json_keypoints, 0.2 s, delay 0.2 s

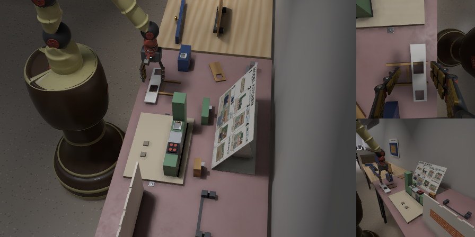R 459 -68 122, -2 -8 -100, -98 19 0, 78. Base. Camera 596 -1389 1511, -1 61 -79, 100 -1 -2
{"arm": {"points": [461.6, -58.5, 242.0, 507.3, -77.0, 122.2, 411.4, -58.8, 122.6]}, "base": [0.0, 0.0, 0.000]}

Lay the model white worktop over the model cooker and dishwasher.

{"arm": {"points": [459.0, -15.0, 197.3, 506.2, -25.6, 77.0, 409.7, -7.9, 77.6]}}
